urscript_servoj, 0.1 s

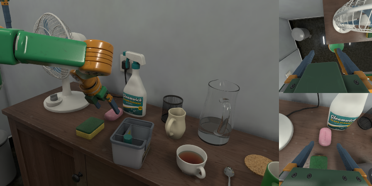R joints 80 55 -111 113 -146 54 80, 442 -193 864, 57 2 -82, 5 -100 1, 80. L joints 148 47 -127 85 -55 103 -151, 347 253 1134, 0 0 -100, 0 -100 0, 80. Torso joints 816. Camera -152 -668 1274, 80 45 -41, 50 -86 4
servoj([1.3973, 0.9610, -1.9400, 1.9783, -2.5525, 0.9470, 1.3916]) # right
rq_move(0) # right
servoj([2.5884, 0.8271, -2.2190, 1.4824, -0.9599, 1.8046, -2.6321]) # left
rq_move(0) # left
set_torso([0.816])

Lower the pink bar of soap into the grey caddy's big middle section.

servoj([1.3929, 0.9541, -1.9391, 1.9720, -2.5547, 0.9475, 1.3948]) # right
servoj([2.5895, 0.8278, -2.2188, 1.4838, -0.9599, 1.8048, -2.6313]) # left
